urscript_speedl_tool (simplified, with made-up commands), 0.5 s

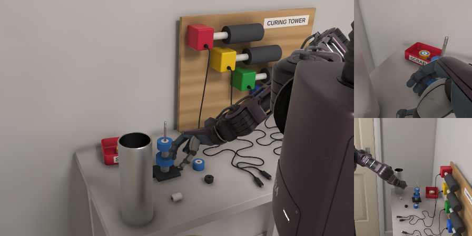R 13 508 774, -53 79 -32, -51 0 86, 34, tips 13 16 105, 20 63 105, 5 63 105, -8 34 56, -18 33 50. Base. Camera 642, 1 45 90, 100 -2 0

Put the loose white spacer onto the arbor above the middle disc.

speedl(in_tool([-0.061, 0.001, 0.079, 0.00, 0.00, 0.00]), a=5)
rq_move(146)
set_thumb([0.000, 0.000, 0.000])
set_index([0.000, 0.000, 0.000])
set_middle([0.000, 0.000, 0.000])
set_ring([0.000, 0.000, 0.000])
set_little([0.000, 0.000, 0.000])
set_base([0.000, 0.000, 0.000])
